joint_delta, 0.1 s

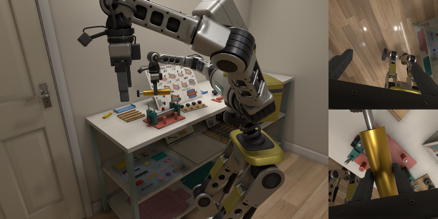R joints 77 85 -64 107 -87 103 22, 362 -435 184, 0 0 -100, -1 -100 0, 36. L joints -33 146 50 59 130 -111 16, 458 316 442, 0 0 -100, 0 -100 0, 110. Torso joints 373. Base. Camera 398 914 622, -6 -92 -38, -100 8 -5

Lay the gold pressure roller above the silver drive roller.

R492531508544519494367487 L501499500501500501500500 B500500500
